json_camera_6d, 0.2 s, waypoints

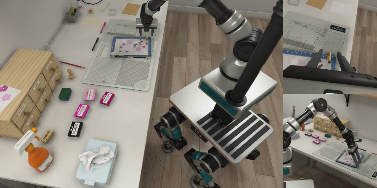R 34 -407 1415, 2 15 99, 100 2 -2, 64. Camera 900, 0 -62 -79
{"arm": {"position": [0.034, -0.407, 1.415], "rotation": [0.026, -0.989, 0.145, 1.000, 0.024, -0.019], "gripper": 0.064}}

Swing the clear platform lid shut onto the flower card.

{"arm": {"position": [0.033, -0.442, 1.338], "rotation": [0.028, -0.989, 0.147, 1.000, 0.026, -0.018], "gripper": 0.102}}
